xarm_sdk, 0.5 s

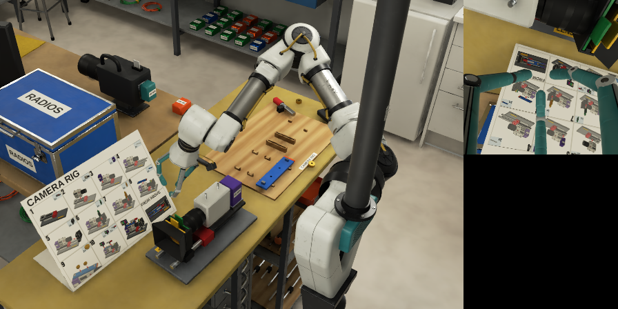R 532 -22 203, 36 1 -93, 27 96 11, 30, tips 0 -21 199, 18 11 200, -18 11 200. Base. Camera -286 839 1300, 44 -63 -64, -82 -58 1
arm.set_servo_cartesian([532.1, -21.9, 203.2, 173.2, 19.9, 161.8])
arm.set_gripper_position(145)
arm.move_thumb(0.0, -21.4, 199.3)
arm.move_index(18.4, 10.8, 199.8)
arm.move_middle(-18.4, 10.6, 199.7)
base.move(0.0, 0.0, 0.0)

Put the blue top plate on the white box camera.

arm.set_servo_cartesian([537.4, -154.2, 173.7, 156.5, 22.4, 136.0])
arm.set_gripper_position(216)
arm.move_thumb(0.0, -29.3, 199.4)
arm.move_index(25.2, 14.6, 199.8)
arm.move_middle(-25.1, 14.4, 199.8)
base.move(0.0, 0.2, 0.0)
